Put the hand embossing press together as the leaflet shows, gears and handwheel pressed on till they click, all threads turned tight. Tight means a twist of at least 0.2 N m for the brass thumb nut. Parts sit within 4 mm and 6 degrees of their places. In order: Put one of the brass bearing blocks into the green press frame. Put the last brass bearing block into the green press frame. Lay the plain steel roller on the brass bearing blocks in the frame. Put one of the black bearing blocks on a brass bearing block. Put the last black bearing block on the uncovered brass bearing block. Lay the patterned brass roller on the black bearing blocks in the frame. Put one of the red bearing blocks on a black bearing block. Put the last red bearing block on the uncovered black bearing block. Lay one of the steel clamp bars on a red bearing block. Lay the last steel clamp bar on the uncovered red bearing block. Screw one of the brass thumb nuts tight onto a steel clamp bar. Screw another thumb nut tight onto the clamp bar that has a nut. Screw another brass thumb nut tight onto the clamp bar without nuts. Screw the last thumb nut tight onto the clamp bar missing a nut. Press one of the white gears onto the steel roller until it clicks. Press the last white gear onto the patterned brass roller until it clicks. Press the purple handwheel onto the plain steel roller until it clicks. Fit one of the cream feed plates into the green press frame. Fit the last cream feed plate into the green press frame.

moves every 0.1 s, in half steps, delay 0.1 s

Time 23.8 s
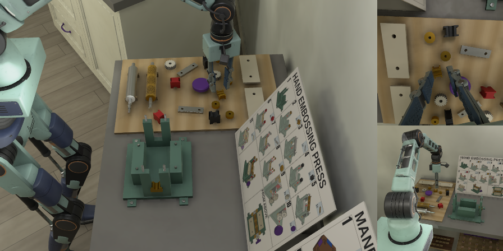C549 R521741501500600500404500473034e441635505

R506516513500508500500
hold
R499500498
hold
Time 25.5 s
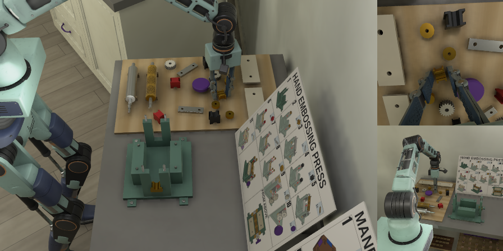C549 R521751502500600500403500477034e444640507

R500500500500500500500
hold
hold
hold
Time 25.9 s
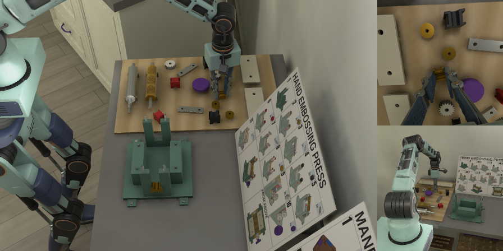C549 R521751502500600500403500477021e444640507

hold
hold
R499472498500496500500
R495442494500490500500
R475426474500474500500
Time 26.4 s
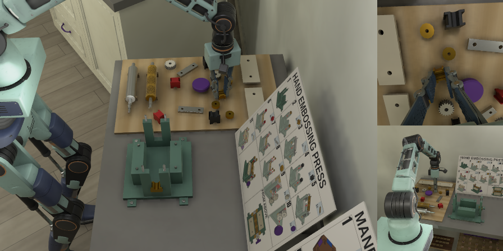C549 R521747502501600500403501475021e442636506

R455428454500458500500
R440436441501450502500
R433446436500448503500
R432454432498448501500
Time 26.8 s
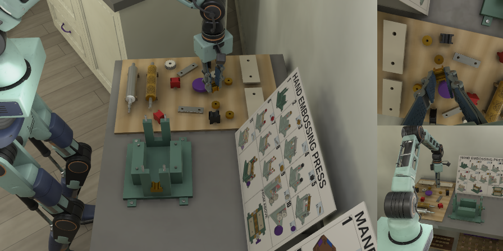C549 R511733492501600500416501446021e432619498

R431454430498448501500
R431454430500448503500
R432456432500448503500
R431458430498448501500
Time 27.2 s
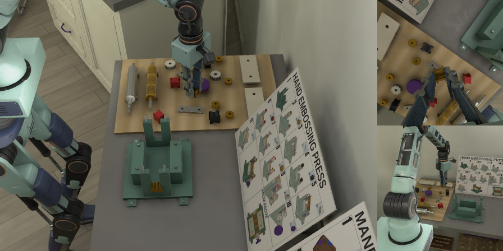C549 R496723477501600500443500418021e419606489

R430458429498448501500
R430464429500448503500
R432476432500450503500
R443502444501456502500
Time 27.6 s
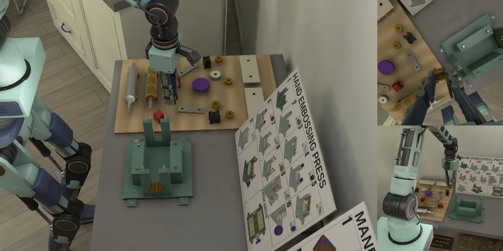C549 R480715461501600499479500402021e406598482

R459526459500466500500
R477538477498480501500
R495536494
R500522500
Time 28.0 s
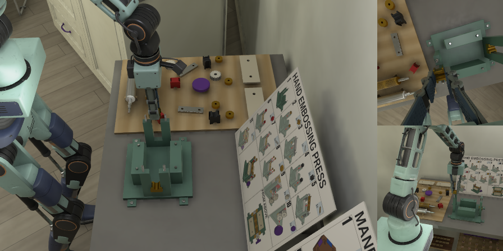C549 R472720454500600500500500400021e406599478

hold
R500500500
hold
hold
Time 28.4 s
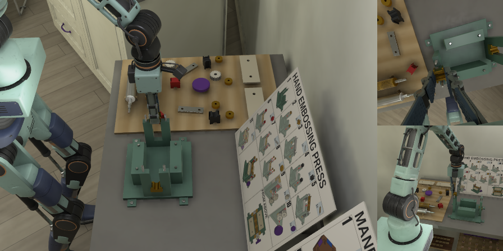C549 R472722454500600499500499400021e407599478

hold
R501502502
R501506502
R501506502
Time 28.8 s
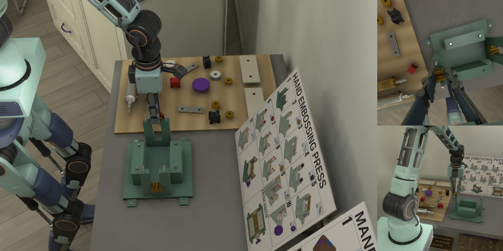C549 R473723454500600499500499400021e407599478

R500506500
R500508500
R500512500
hold
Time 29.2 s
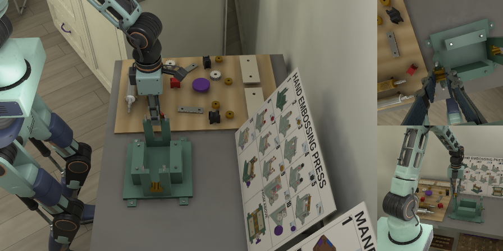C549 R473725454500600499500499400021e408600478

R500502500
hold
hold
R500514500
R500530500
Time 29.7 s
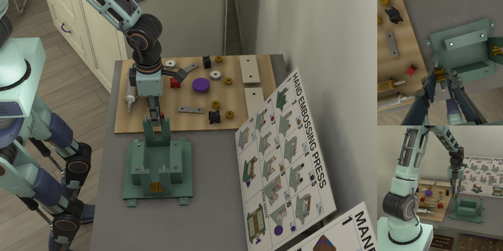C549 R473726454500600499500499400021e409600478

R500542500
R502546499
R500550500
R500548500
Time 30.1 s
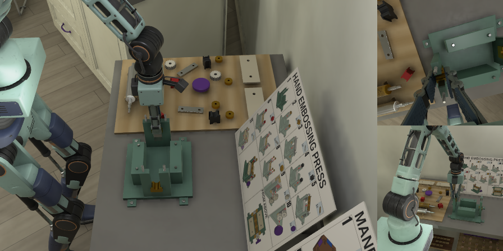C549 R473736454500600499500499400021e414604476

R500542500
R500534500
R500522500
R500510500500500500510
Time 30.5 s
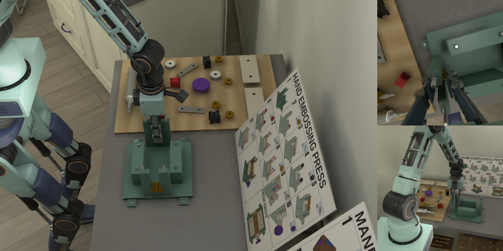C549 R473744454500600499500499400021e419608475

R500502500500500500508
hold
hold
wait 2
R500470500
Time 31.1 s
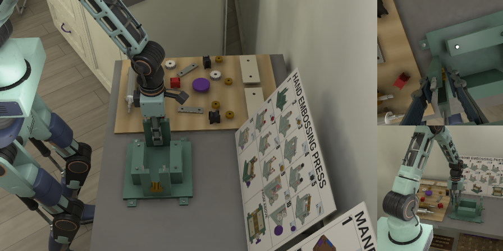C549 R473744454500600499500499400030e419608475

R500438500
R500414500
R498402501
R498398504501508502500
